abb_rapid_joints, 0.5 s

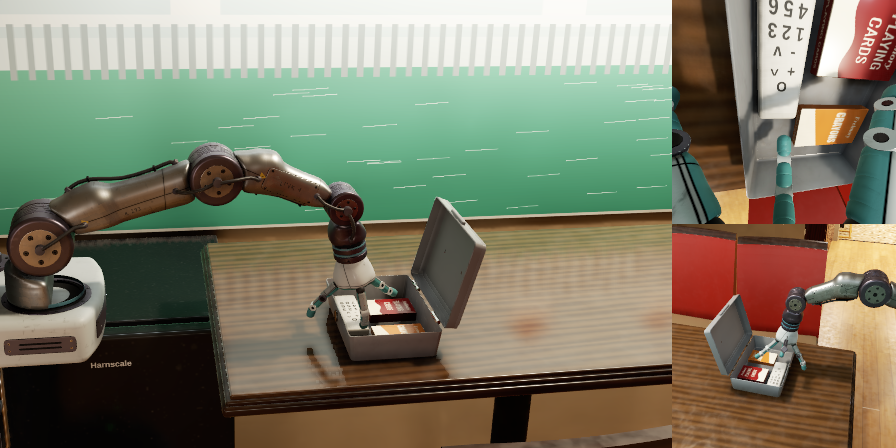R joints -3 65 50 55 27, 603 27 1062, 18 1 -98, 89 -42 16, 118, tips 0 -93 106, 80 46 109, -10 6 124. Torso joints 802. Camera 253 -1485 1830, 18 92 -35, 98 -18 3
MoveAbsJ [-2.7,64.8,49.7,54.8,27.4], vmax, fine, tool0;
g_MoveTo 117.7;
Set_thumb [0.0,-93.3,106.5];
Set_index [79.6,46.0,109.3];
Set_middle [-9.9,5.7,123.5];
Set_torso [802.1];

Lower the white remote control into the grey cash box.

MoveAbsJ [-2.9,61.1,45.1,63.1,27.6], vmax, fine, tool0;
g_MoveTo 117.8;
Set_thumb [0.0,-94.0,106.4];
Set_index [82.7,48.0,105.2];
Set_middle [-9.5,5.6,123.4];
